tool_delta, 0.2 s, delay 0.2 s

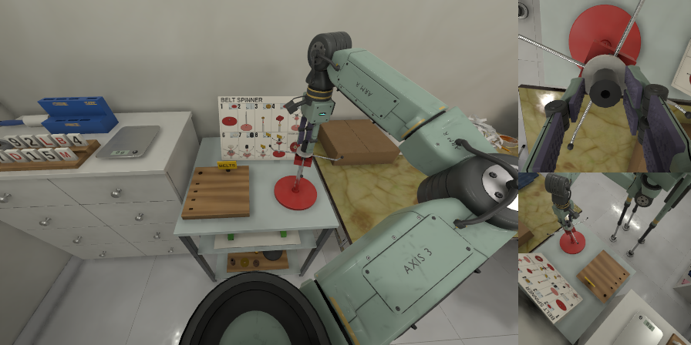R 155 330 458, 0 100 0, -18 0 98, 40. Base. Head -3 45. Camera 587, 0 71 70, 100 0 0

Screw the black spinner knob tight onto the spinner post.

R500501501500500396500 B500500500 E501500
